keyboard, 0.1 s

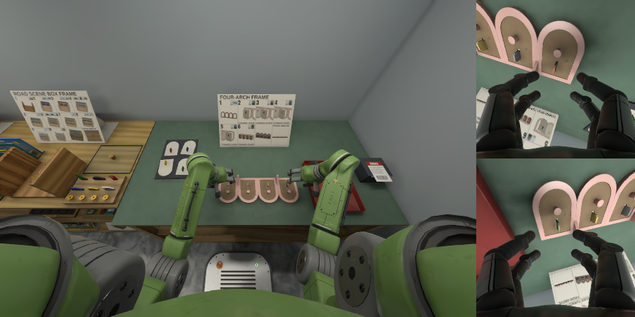R 275 654 348, -21 94 28, -97 -24 6, 58, tips 19 -39 147, 18 35 147, -18 35 147, -18 -35 147. L -69 663 349, 21 93 30, -95 26 -15, 58, tips 18 40 147, 18 -34 147, -18 -34 147, -18 34 147. Base. Head 0 54. Camera 755, 0 81 58, 100 0 0

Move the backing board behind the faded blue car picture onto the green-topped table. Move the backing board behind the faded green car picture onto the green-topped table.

R> a1 r2 s2 k1 q5 l2 x10 index 0 -4 0 middle 0 -4 0 ring 0 4 0 L> d14 r2 s3 k2 q3 j1 x10 index 0 3 0 middle 0 3 0 ring 0 -3 0
